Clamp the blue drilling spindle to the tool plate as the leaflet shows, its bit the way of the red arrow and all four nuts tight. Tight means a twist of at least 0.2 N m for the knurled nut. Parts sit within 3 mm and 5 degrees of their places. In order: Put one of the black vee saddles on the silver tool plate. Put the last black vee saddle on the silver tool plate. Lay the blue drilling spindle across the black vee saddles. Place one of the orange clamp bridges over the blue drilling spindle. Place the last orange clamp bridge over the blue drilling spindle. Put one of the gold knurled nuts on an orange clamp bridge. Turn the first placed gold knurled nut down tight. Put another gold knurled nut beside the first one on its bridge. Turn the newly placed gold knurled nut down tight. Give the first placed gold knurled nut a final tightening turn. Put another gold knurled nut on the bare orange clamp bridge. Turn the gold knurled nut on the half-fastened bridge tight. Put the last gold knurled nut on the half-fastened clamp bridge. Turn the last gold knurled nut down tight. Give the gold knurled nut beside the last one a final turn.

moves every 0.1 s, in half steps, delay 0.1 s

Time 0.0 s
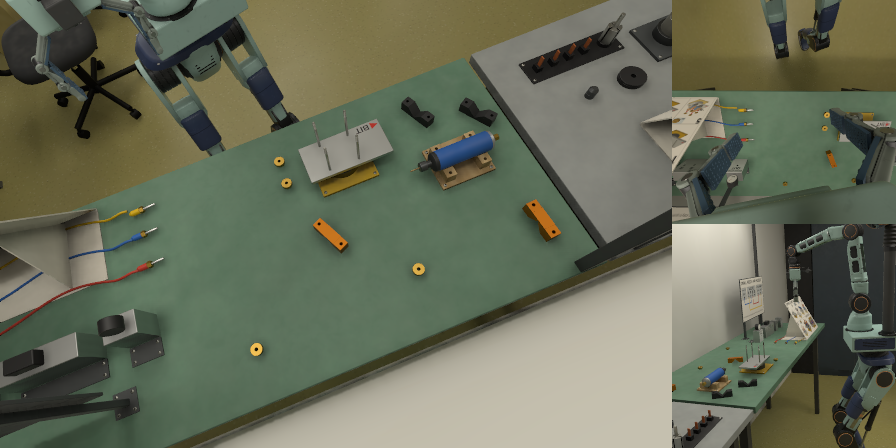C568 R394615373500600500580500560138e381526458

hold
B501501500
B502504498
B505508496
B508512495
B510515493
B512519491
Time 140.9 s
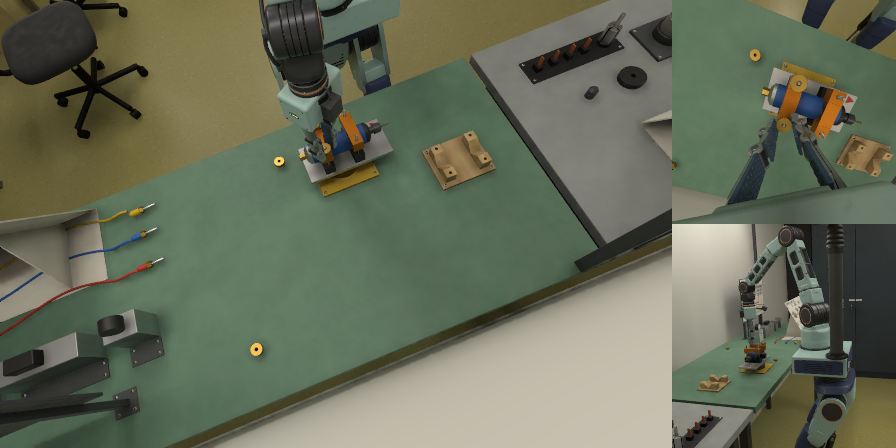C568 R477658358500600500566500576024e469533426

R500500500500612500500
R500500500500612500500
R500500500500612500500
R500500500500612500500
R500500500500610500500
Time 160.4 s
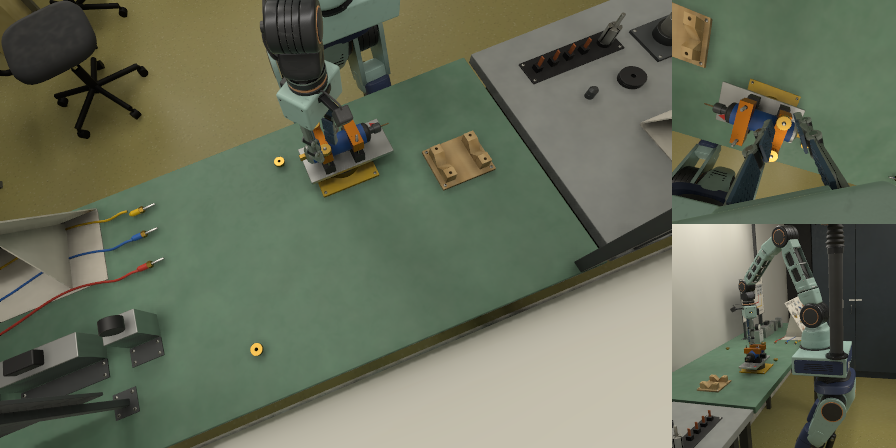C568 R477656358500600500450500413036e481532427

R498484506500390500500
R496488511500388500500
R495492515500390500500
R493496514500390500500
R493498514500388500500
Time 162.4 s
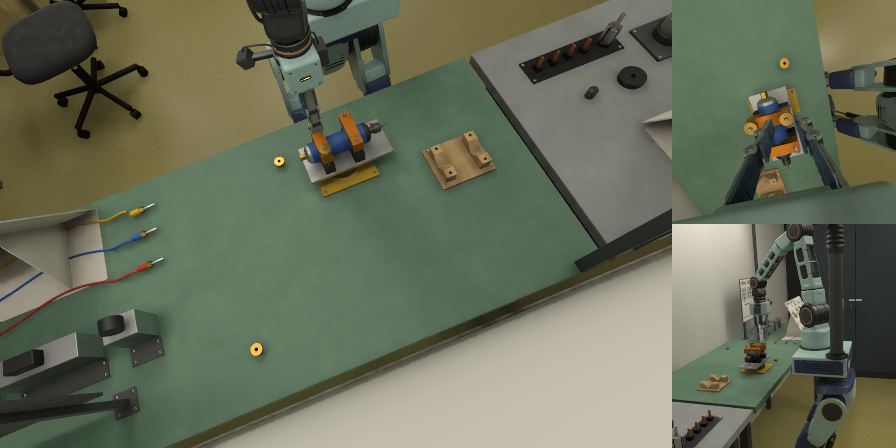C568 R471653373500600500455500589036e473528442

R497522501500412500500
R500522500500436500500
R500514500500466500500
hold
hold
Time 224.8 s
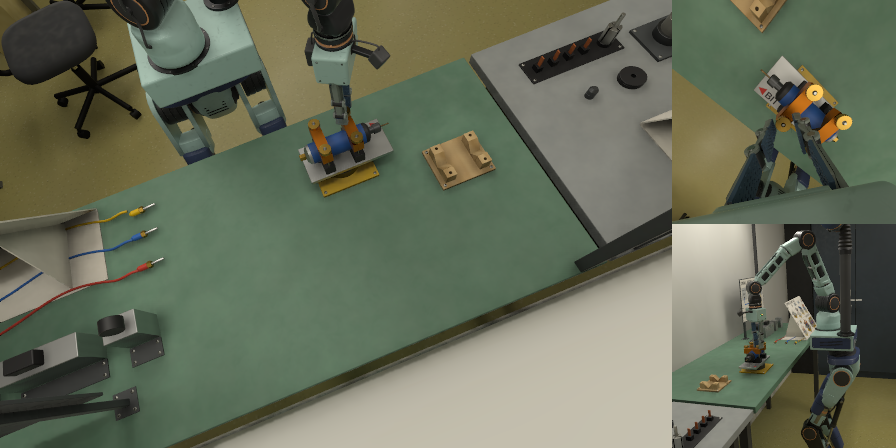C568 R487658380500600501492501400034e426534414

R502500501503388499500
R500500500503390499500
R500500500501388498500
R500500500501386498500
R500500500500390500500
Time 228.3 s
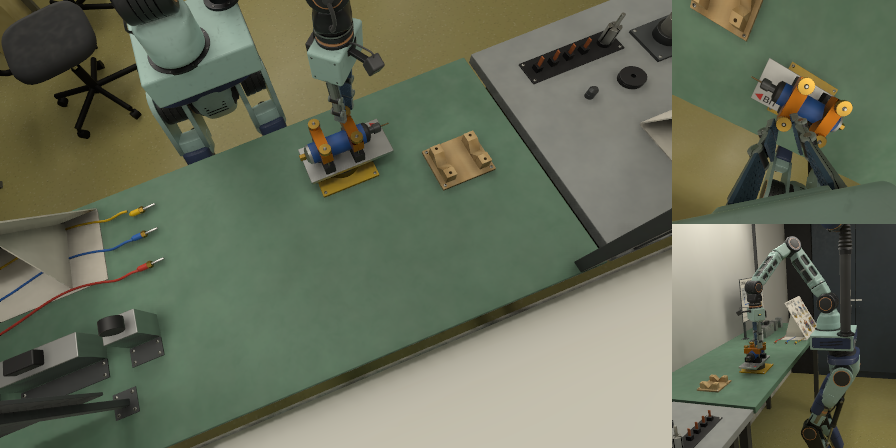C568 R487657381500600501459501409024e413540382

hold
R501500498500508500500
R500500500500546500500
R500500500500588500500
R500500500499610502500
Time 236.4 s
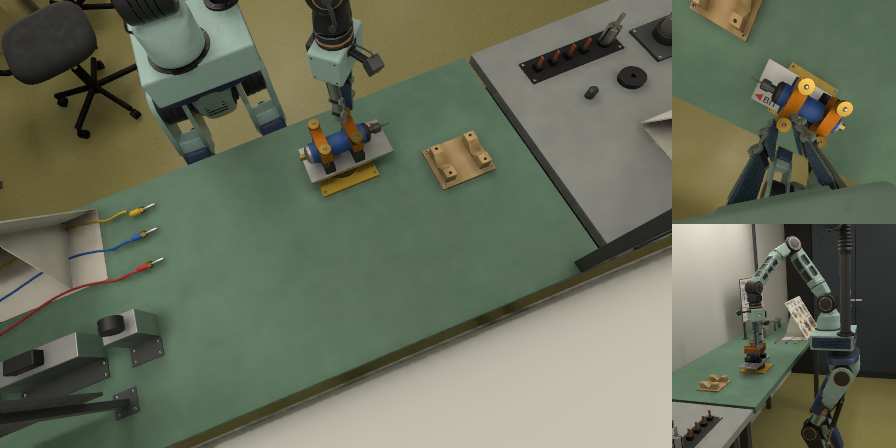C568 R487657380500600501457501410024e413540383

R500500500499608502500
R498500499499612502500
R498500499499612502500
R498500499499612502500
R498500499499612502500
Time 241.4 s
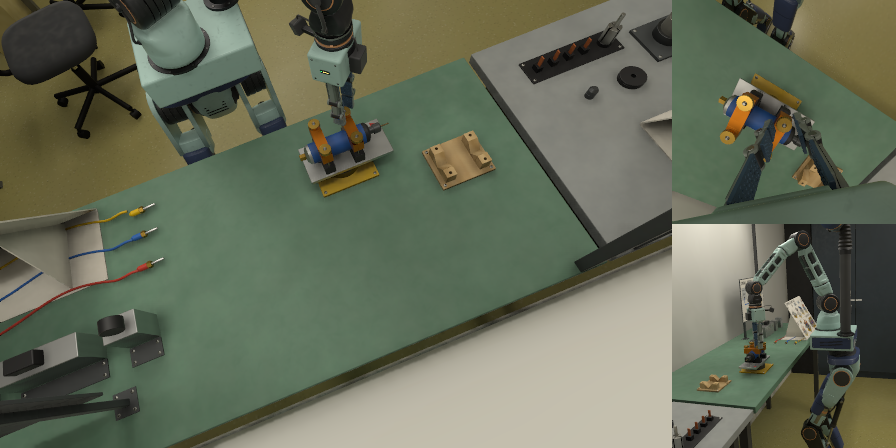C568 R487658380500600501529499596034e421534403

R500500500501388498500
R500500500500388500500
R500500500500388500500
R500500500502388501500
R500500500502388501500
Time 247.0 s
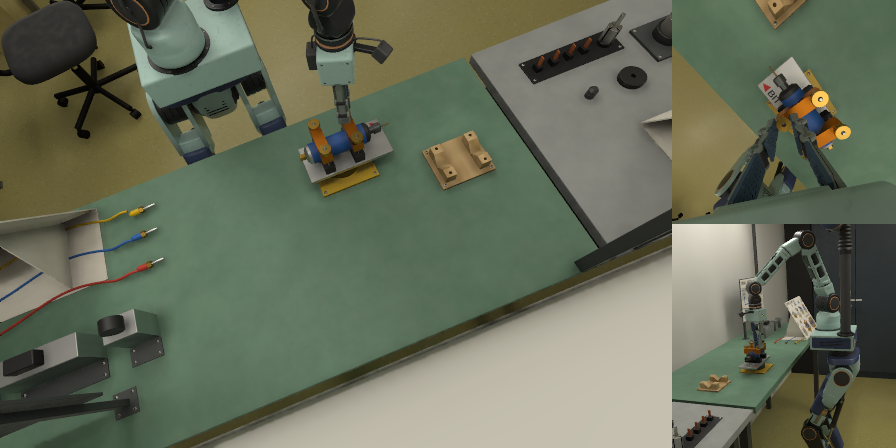C568 R487658380500600501488501401024e427534414

R500500500500524500500
hold
hold
R500500500500456500510
R500500500500412500500
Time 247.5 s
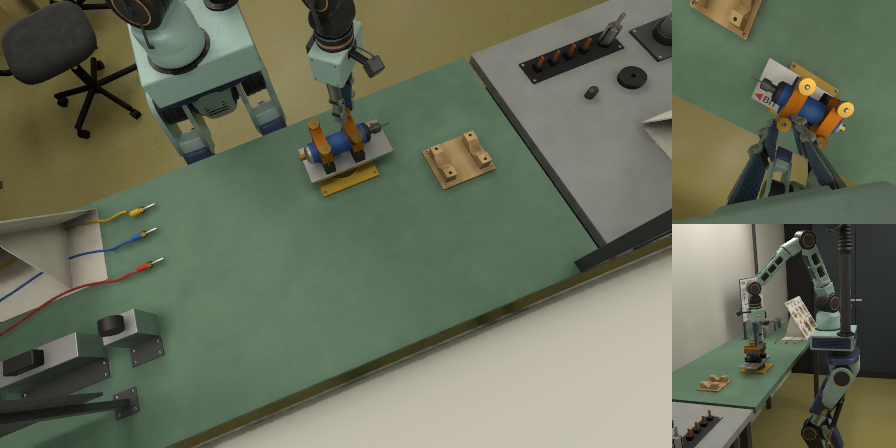C568 R487658380500600501459501409024e428534416

R500500500501394498500
R500500500501392498500
R500500500501394498500
R500500500501392498500
R500500500500394500500
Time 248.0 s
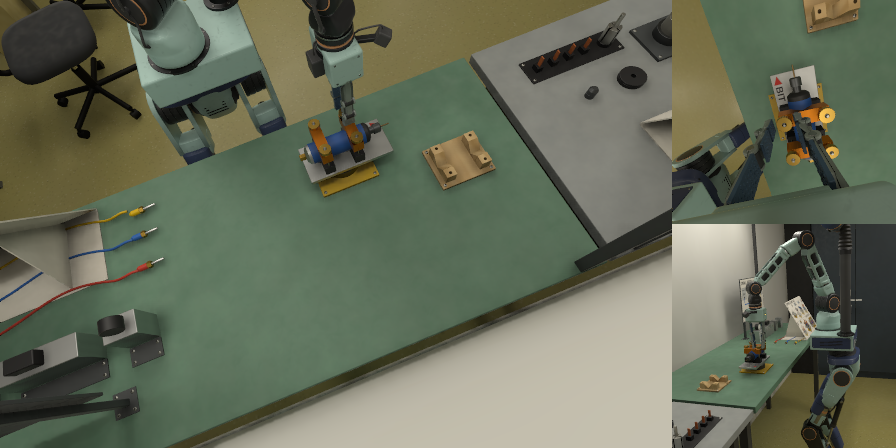C568 R487658381500600501548501413034e426534412

R500500500500392500500
R500500500502392501500
R500500500503392499500
R500500500501392498500
R500500500501392498500
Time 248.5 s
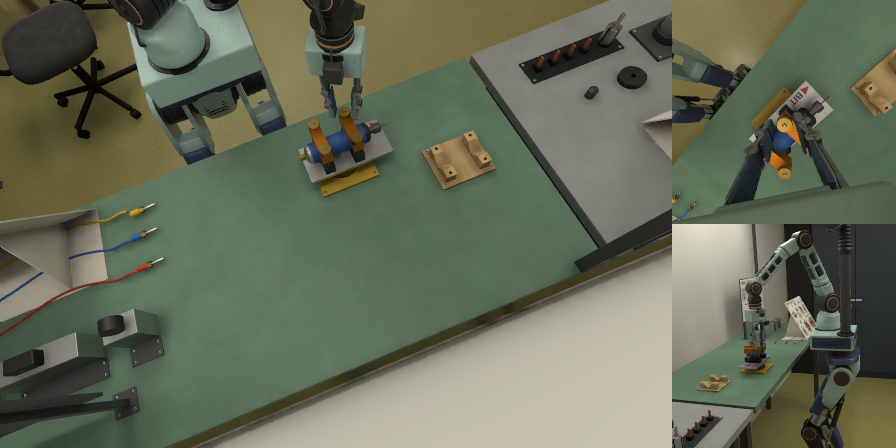C568 R487658380499600501600501493034e424534408

R500500500500394500500
R500500500502392501500
R500500500502394501500
R500500500501394498500
R500500500501392498500
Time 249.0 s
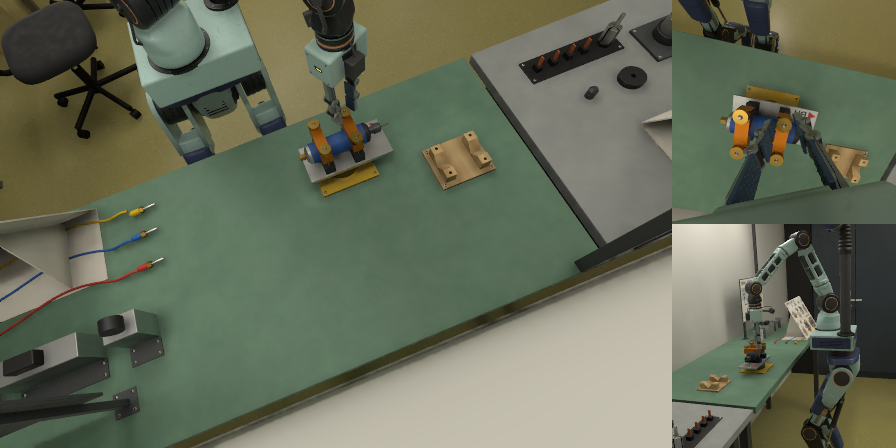C568 R487658381499600501559500581034e422534404

R500500500501394498500
R501500498500394500500
R500500500500394500500
R500500500503392499500
R500500500503392499500
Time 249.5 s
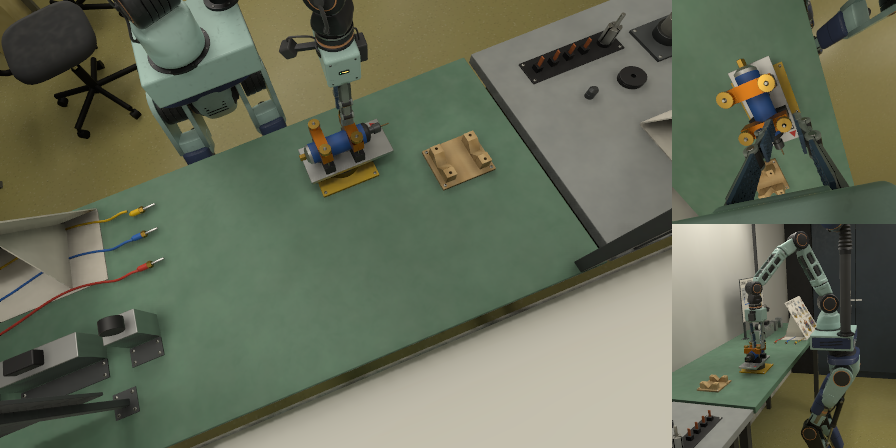C568 R487658380500600501464499593034e420535400

R500500500500392500500
R500500500500392500500
R500500500501394498500
R501500498501394498500
R500500500501394498500
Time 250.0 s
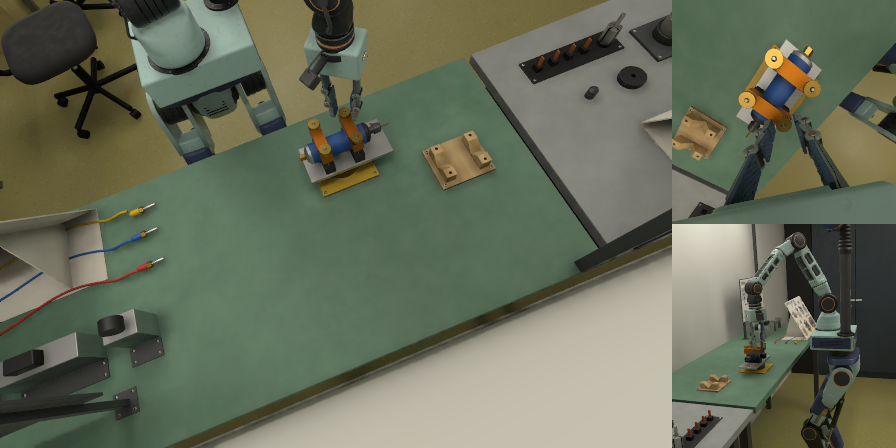C568 R487658380500600501402499519034e418536394

R500500500501392498500
R498500499500394500500
R500500500500402500500
R500500500500438500500
R500500500500478500500
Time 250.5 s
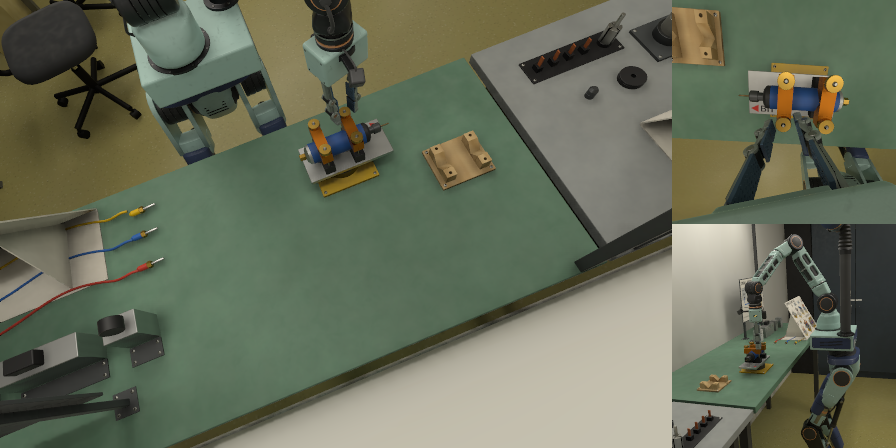C568 R487658380500600501429500429034e415539386

hold
hold
R500500500500502500466
hold
hold
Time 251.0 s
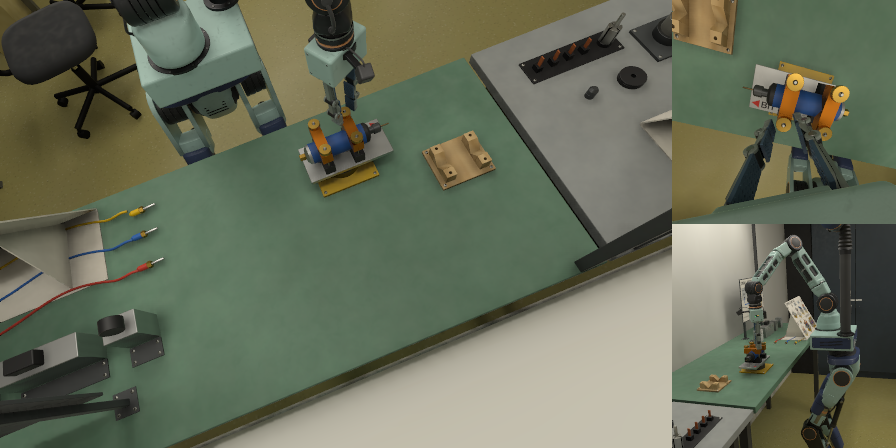C568 R487658380500600500437500423034e414539385

hold
hold
hold
R500500500500506500500
R500500500500542500500
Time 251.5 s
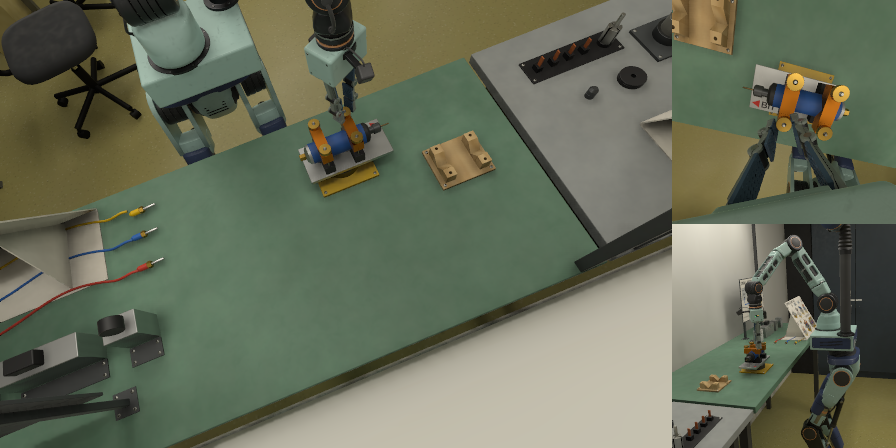C568 R487658381500600501436500423024e414539385

R498500499500582500500
R498500499500602500500
R498500499499604502500
R498500499499602502500
R498500499499604502500
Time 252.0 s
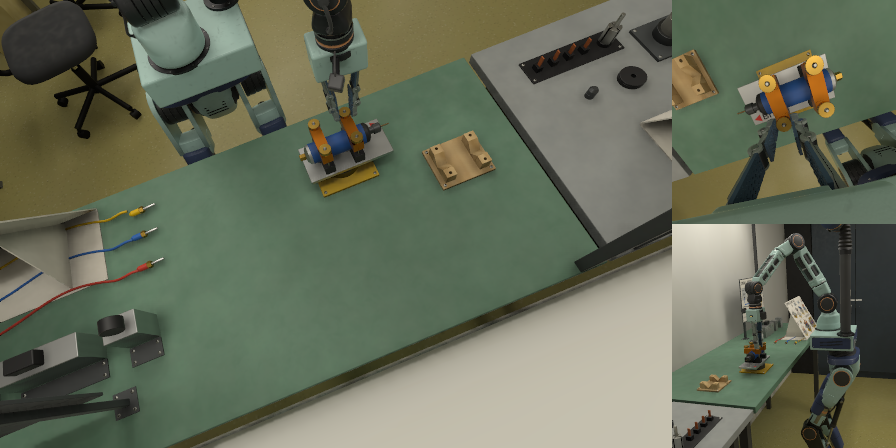C568 R487658381500600501402500481024e416537391

R498500499499604502500
R498500499499604502500
R498500499499602502500
R498500499499602504500
R498500499501604504500
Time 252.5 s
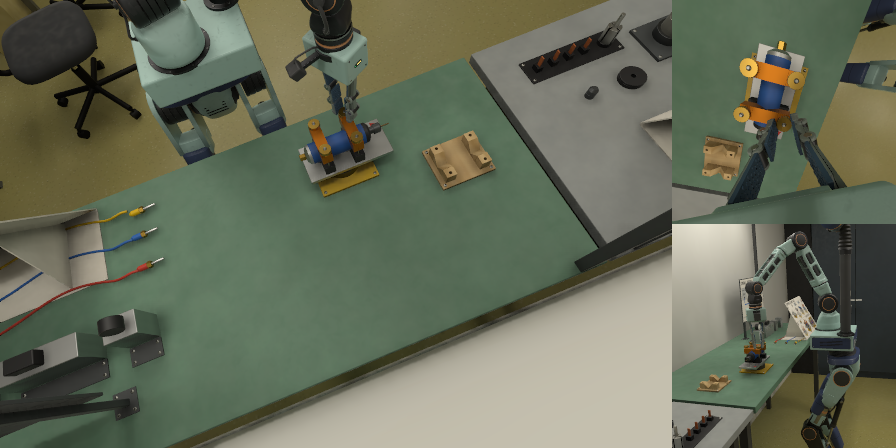C568 R487658380501600501428500570024e419535398

R498500499501604503500
R498500499499606502500
R498500499499604502500
R498500499499604502500
R498500499499604502500
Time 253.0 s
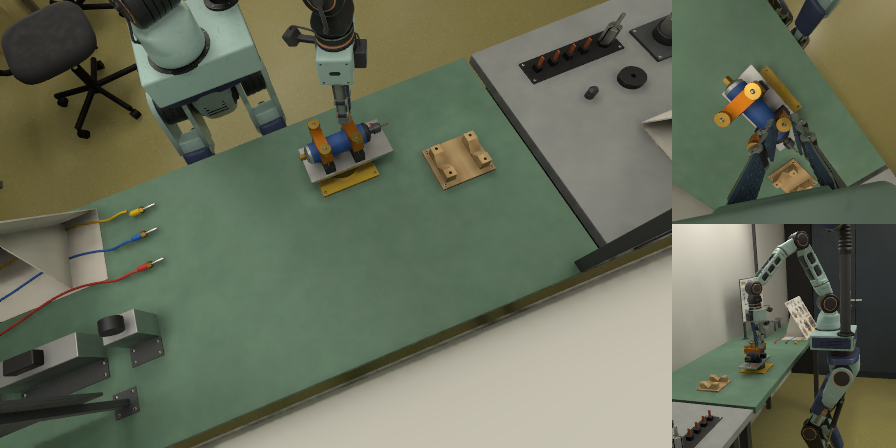C568 R487658380500600501517499599024e421535402

R498500499499604502500
R500500500499604502500
R501500498499604502500
R501500498497604501500
R499500497497606501500
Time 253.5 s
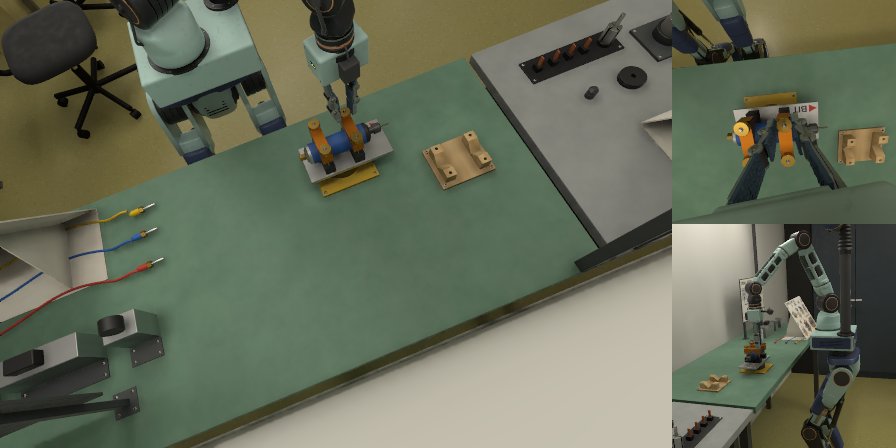C568 R487658381499600502590500543024e423534406

R498500499497606501500
R498500499499606502500
R498500499499602502500
R498500499499594502500
R500500500499586502500
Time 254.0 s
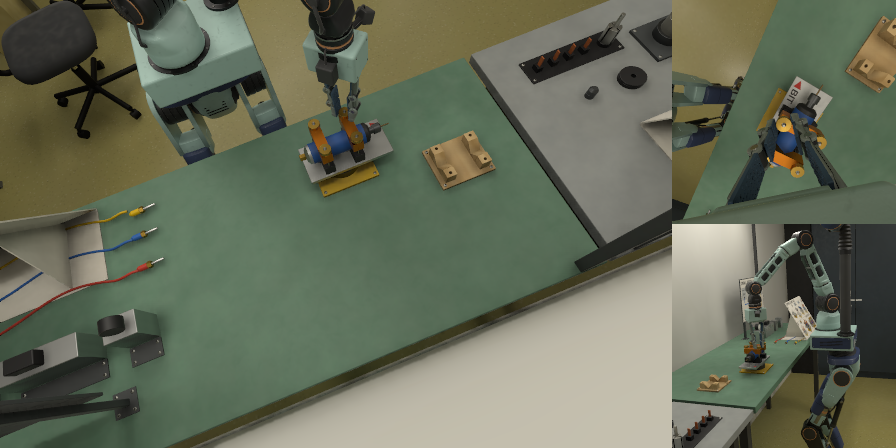C568 R487658380500600501587500451025e425534410

R500500500499570502500
R500500500500556500500
R500500500500542500500
R500500500500532500500
R502500501500518500500
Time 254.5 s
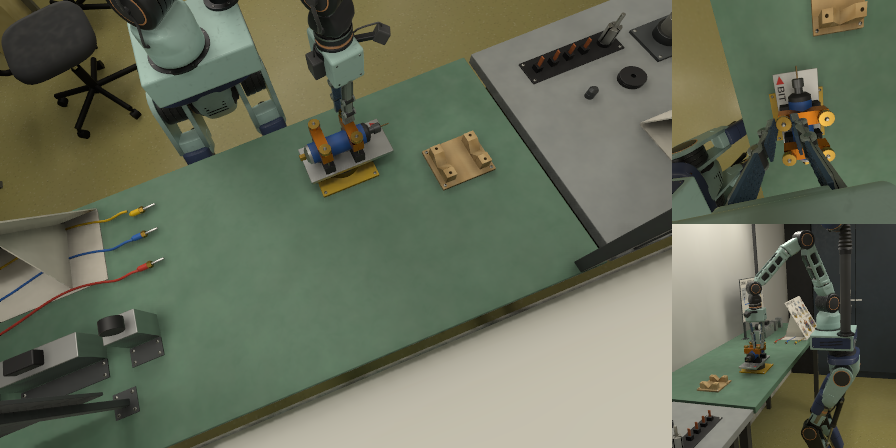C568 R487658380500600501544501410025e426534412

hold
hold
R500500500500508500500
R500500500500514500500
hold
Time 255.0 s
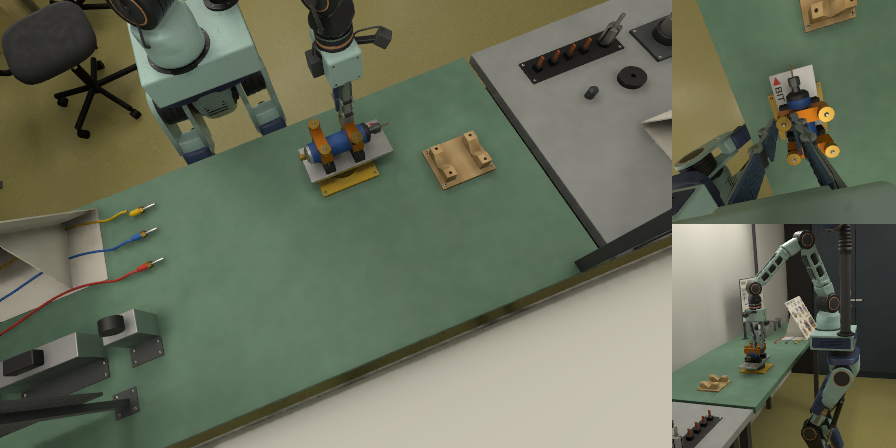C568 R487658380500600501536501407024e426534413

hold
R498500499500508500500
R498500499500514500500
hold
R500500500
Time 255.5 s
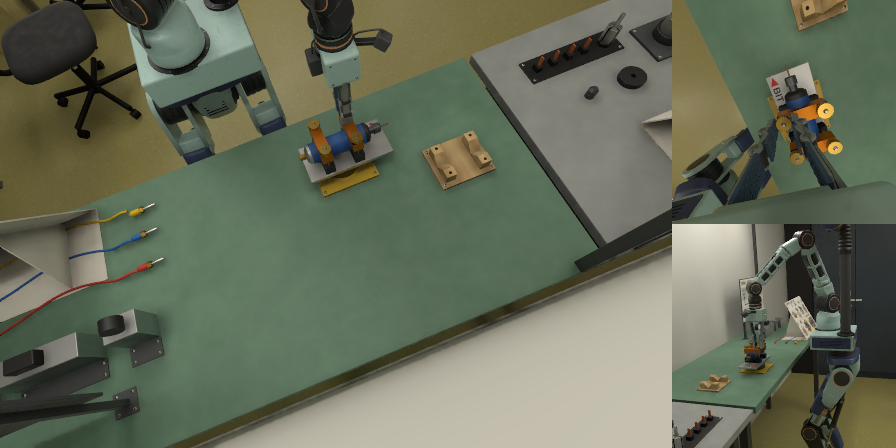C568 R487658380500600501528501404024e426534413

hold
hold
R500500500499502502512
hold
hold
hold
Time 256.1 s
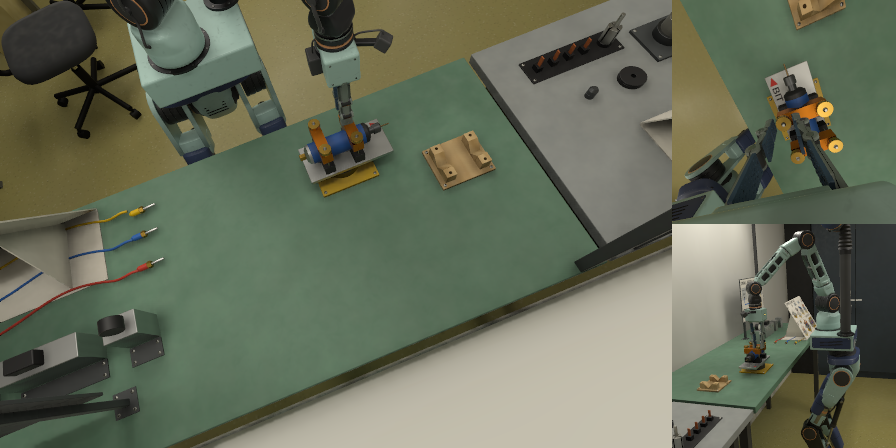C568 R487658380500600500526501404035e426534413

hold
hold
R500488500500472500500
R500476500501440498500
R501476498501414498500
R501480496500396500500
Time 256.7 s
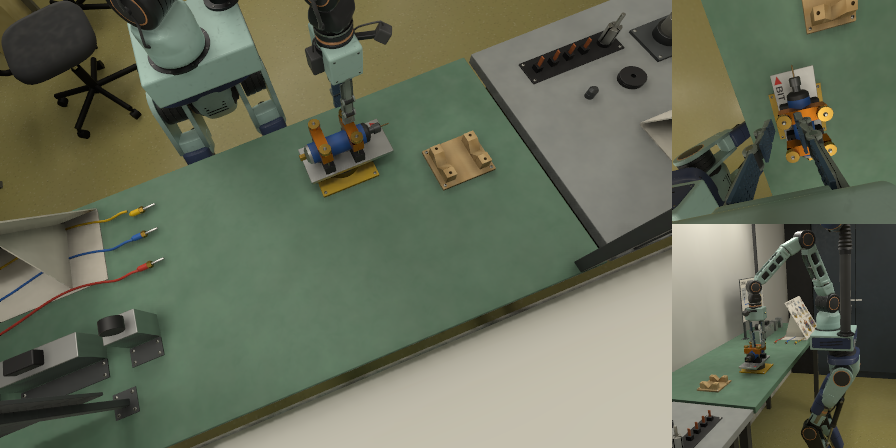C568 R487656380500600501546500411036e424533413

R503486492500388500500
R504488489500386500500
R505492485500386500500
R508496484500388500500
R508500484502388501500
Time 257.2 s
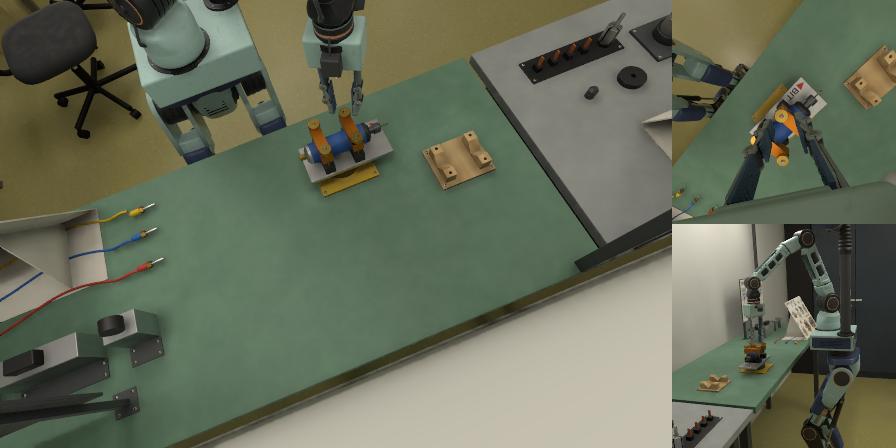C568 R488652378500600500600500493036e422533409

R505500485502386501500
R506500483500386500500
R508500484501386498500
R508500484500388500500
R506500483500388500500
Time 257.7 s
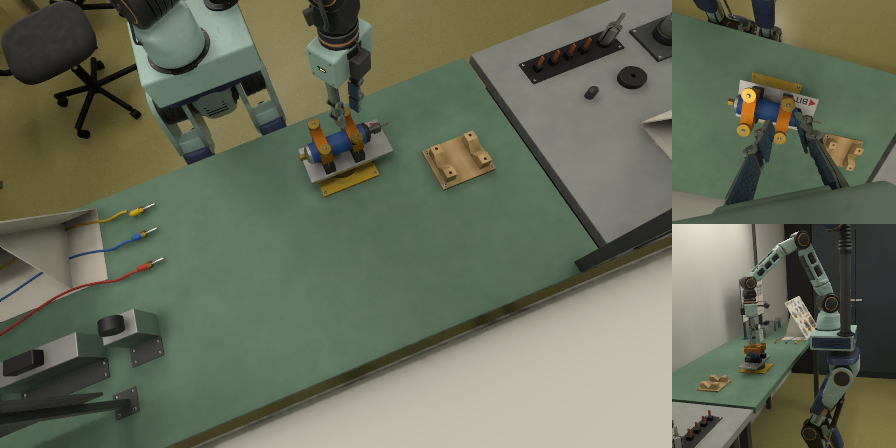C568 R490652374500600500555500584036e422534403

R506500483500386500500
R505500485500388500500
R508500484500388500500
R508500484500388500500
R505502485502386501500
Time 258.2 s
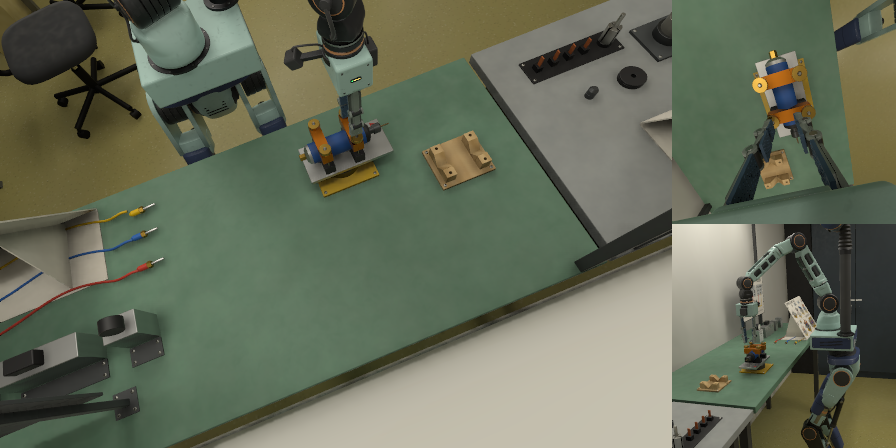C568 R492651369500600500455500589036e421536397

R505504485501388498500
R507506485501388498500
R505510487500386500500
R503514491500388500500
R502518494500392500500
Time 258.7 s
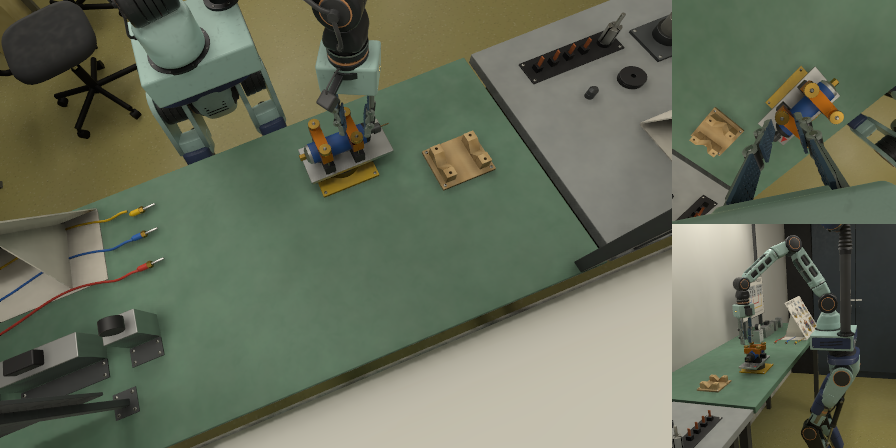C568 R493653365500600500400500504036e420540388

R501522498500410500500
R500524500501434498500
R500516500501464498500
hold
hold
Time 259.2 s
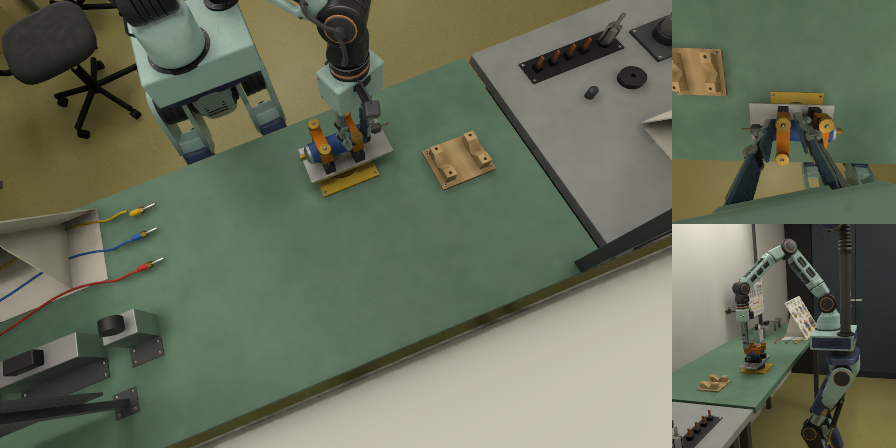C568 R493658364500600500422500437036e419544380

hold
R500500500500500500464
hold
hold
hold
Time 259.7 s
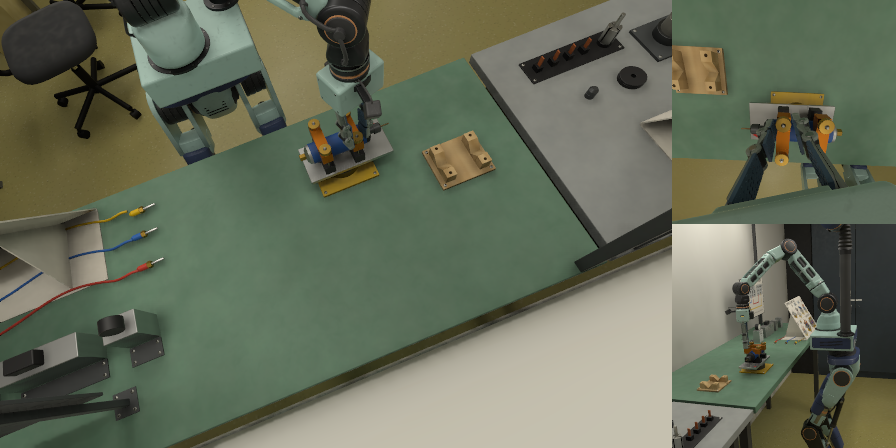C568 R494658365500600500423500437025e419544380

hold
hold
R498500499500508500500
R498500499499546502500
R498500499499588502500
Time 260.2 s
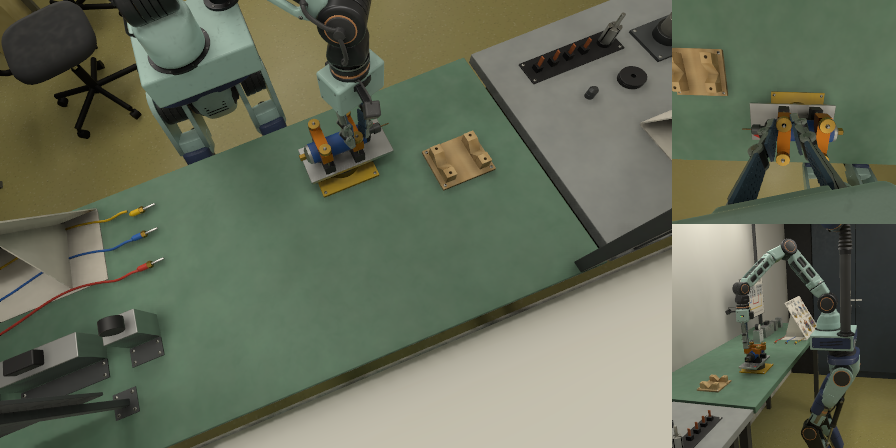C568 R494658365500600500419501442024e419543380

R498500499499606502500
R498500499499612502500
R498500499499610502500
R498500499499610502500
R500500500499610502500
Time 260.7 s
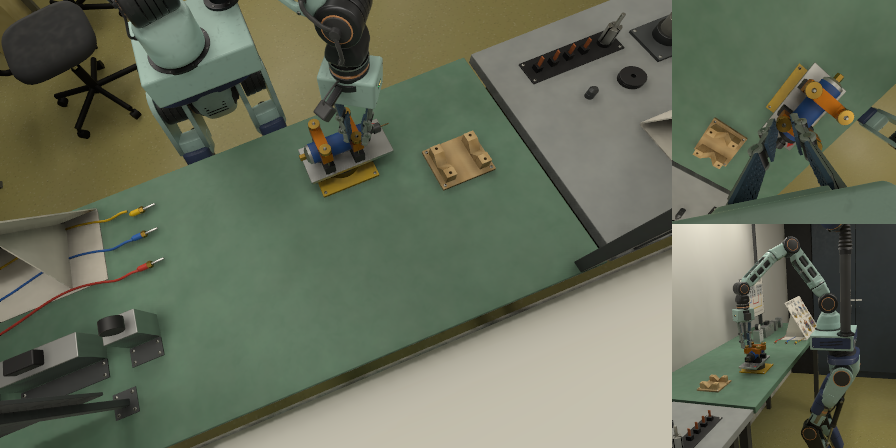C568 R493658365501600500407501536024e422541387

R500500500499610502500
R500500500499610502500
R500500500501610503500
R500498500502600501500
R500498500500592500500
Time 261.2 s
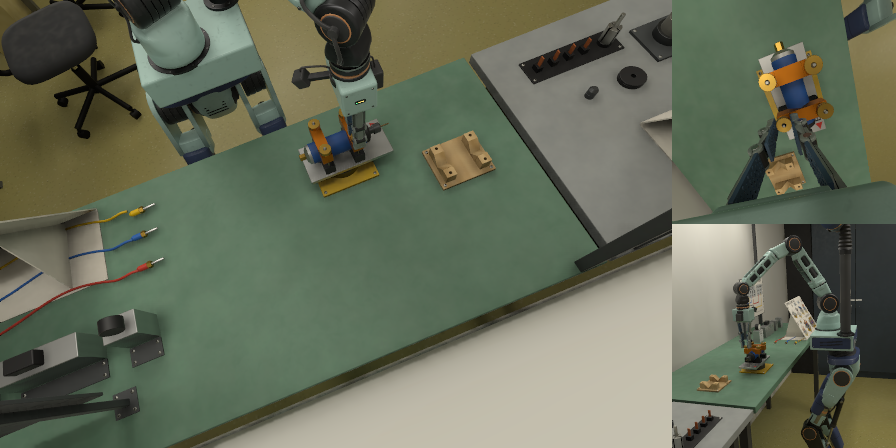C568 R493658365500600500480500598024e426540393

R500498500500582500500
R500498500500572500500
R500498500500562500500
R500498500500552500500
R500498500500544500500
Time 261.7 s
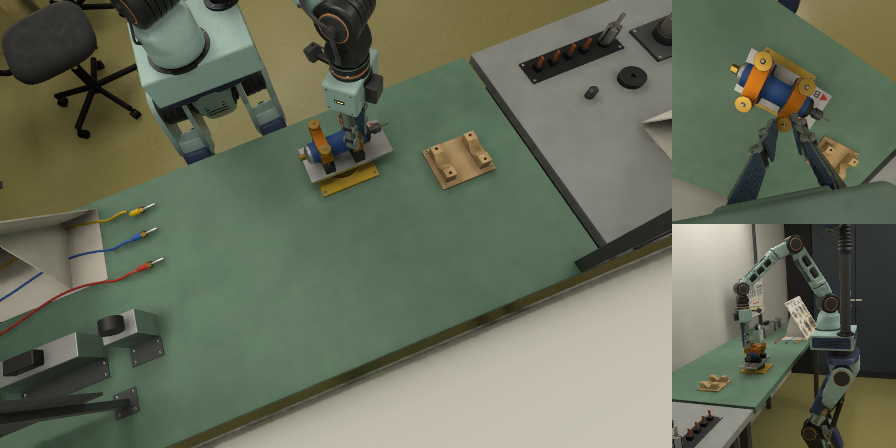C568 R493658365500600500545500589024e428539397

R500498500500540500500
R500498500500538500500
R500498500500536500500
R500498500500536500500
R500498500499536502500
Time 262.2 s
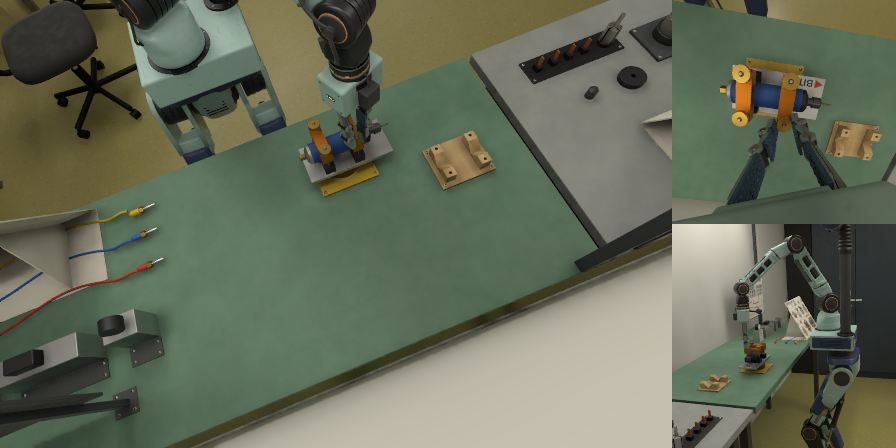C568 R493658365500600500573500569024e429539399

R500498500499536502500
R500498500500536500500
R500498500500536500500
R500498500500536500500
R500498500500538500500
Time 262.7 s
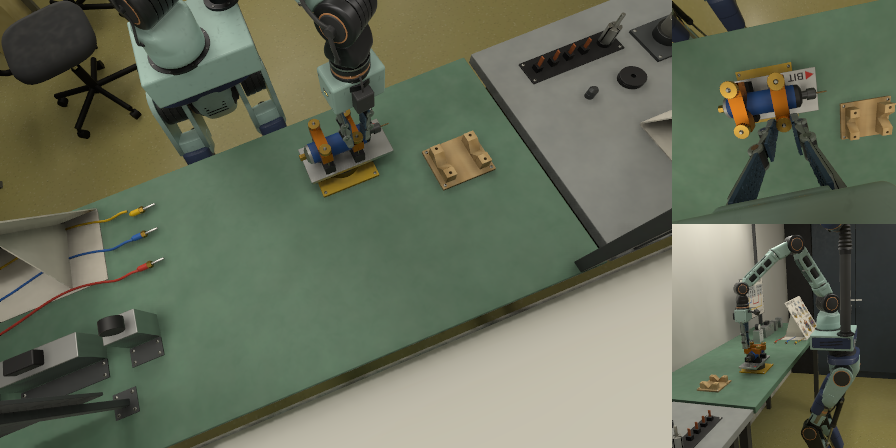C568 R494658365500600500591500542024e430539401

R500498500500538500500
R500498500500536500500
R500498500500536500500
R500498500500538500500
R500498500500538500500
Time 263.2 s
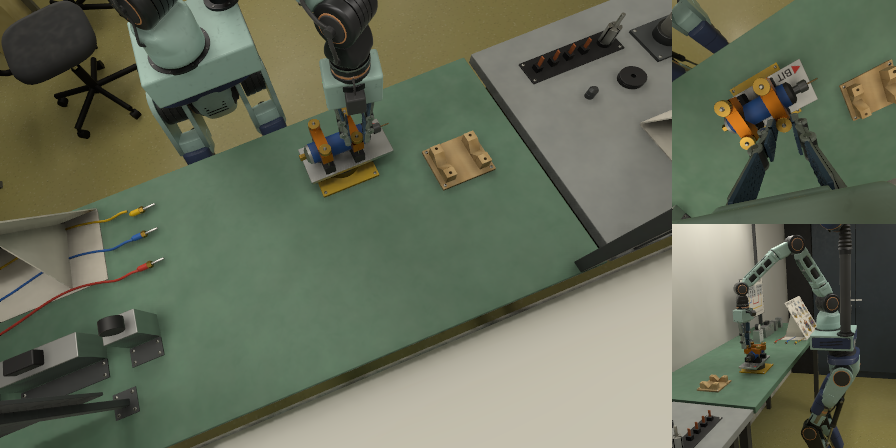C568 R494658365500600501599500511025e431539402

R500498500500536500500
R500498500500536500500
R500498500500536500500
R500496500500534500500
R500498500500536500500
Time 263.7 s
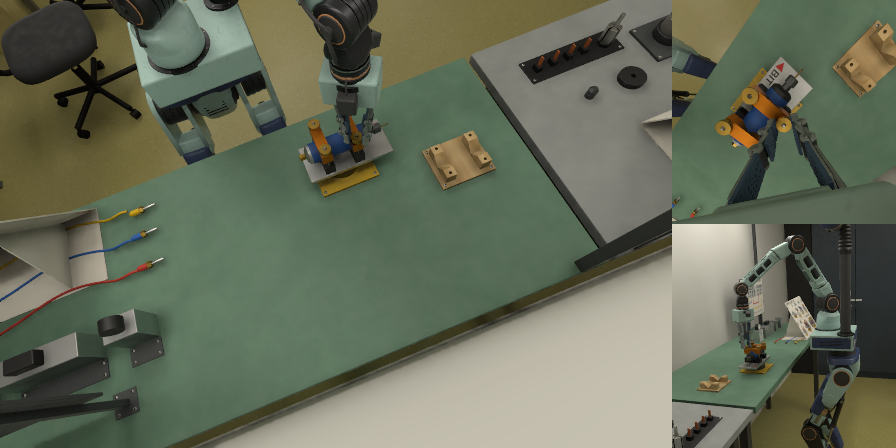C568 R493659364500600501598500478024e433539404

R500498500500538500500
R500496500500538500500
R500496500499536502500
R500496500497536501500
R500498500498534499500
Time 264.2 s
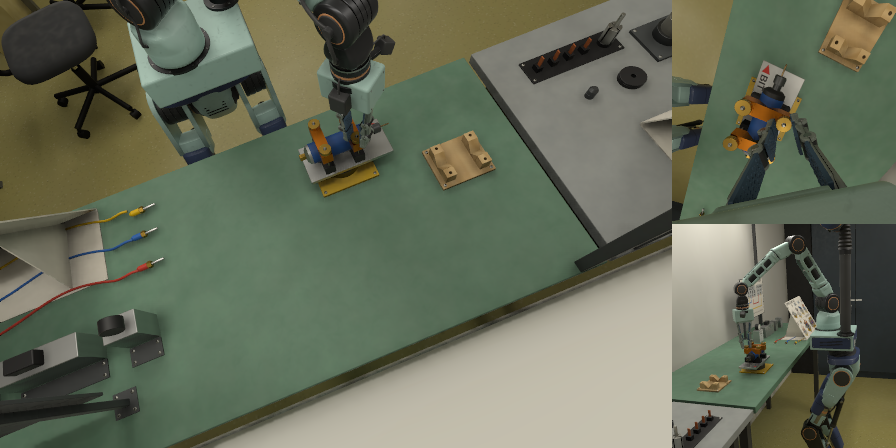C568 R493659364500600500585501448024e434539405

R500498500501522498500
hold
hold
R500498500499508502500
R500498500499514502500
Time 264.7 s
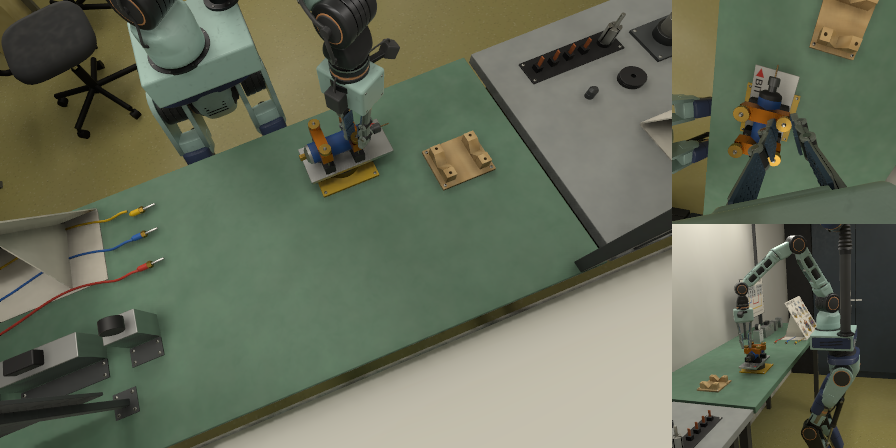C568 R493659364500600500578500437024e434539406

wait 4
R500496500
hold
hold
R500496500500502500526
hold
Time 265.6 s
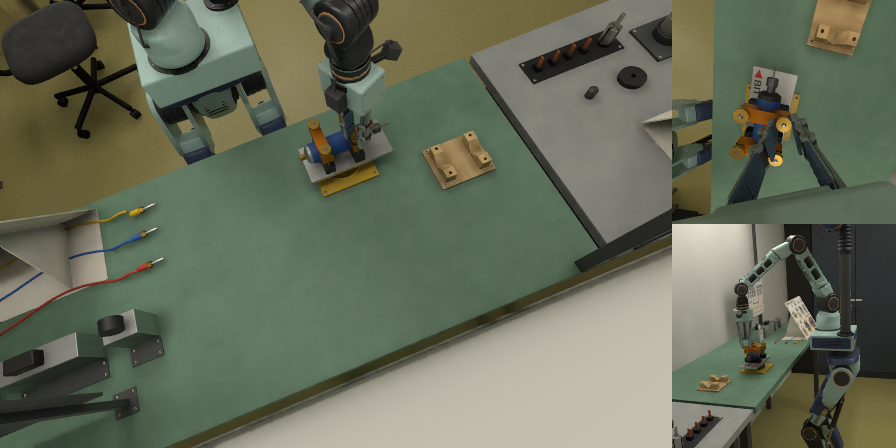C568 R493659364500600500575501434024e434539407

hold
R499500502500502500500
hold
hold
R498494499
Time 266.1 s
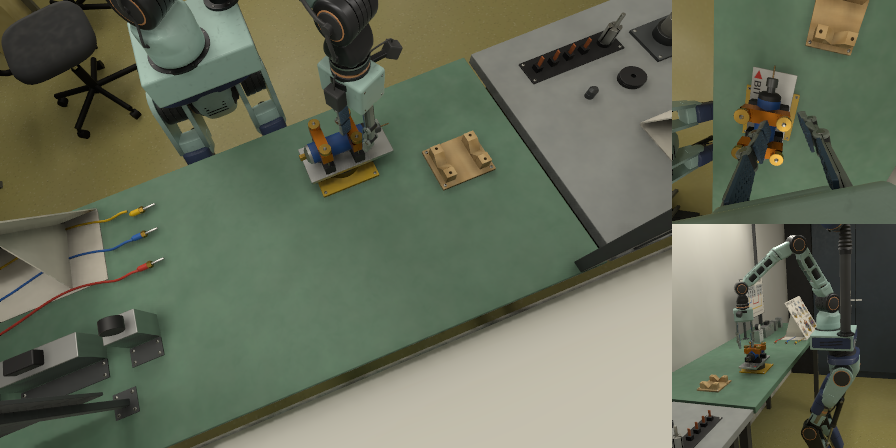C568 R493658365500600500574500433050e434539407

R498480499
R500460500
R499442502
R497432503
R492426506
